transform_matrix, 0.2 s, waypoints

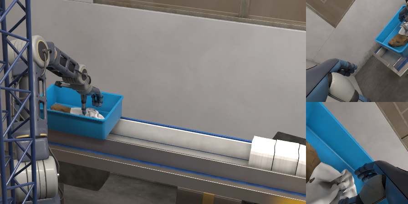R 795 -49 137, 8 -1 -100, 98 -17 8, 60, tips 13 3 105, 18 76 106, 4 75 105, -10 76 102. L 578 310 378, 0 0 -100, -100 0 0, 81, tips 13 10 103, 18 -89 104, 3 -89 105, -11 -90 102. Camera -878 -747 960, 89 24 -40, 28 -96 6
right matrix: 0.172 0.982 0.083 0.795 0.985 -0.172 -0.010 -0.049 0.004 0.083 -0.997 0.137; gripper: 0.060; thumb: 0.013 0.003 0.105; index: 0.018 0.076 0.106; middle: 0.004 0.075 0.105; ring: -0.010 0.076 0.102
left matrix: 0.000 -1.000 -0.002 0.578 -1.000 0.000 0.000 0.310 0.000 0.002 -1.000 0.378; gripper: 0.081; thumb: 0.013 0.010 0.103; index: 0.018 -0.089 0.104; middle: 0.003 -0.089 0.105; ring: -0.011 -0.090 0.102

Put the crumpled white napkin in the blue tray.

right matrix: 0.172 0.981 0.085 0.790 0.985 -0.172 -0.010 -0.049 0.005 0.085 -0.996 0.174; gripper: 0.061; ring: -0.010 0.075 0.102
left matrix: 0.000 -1.000 -0.001 0.578 -1.000 0.000 0.000 0.310 0.000 0.001 -1.000 0.379
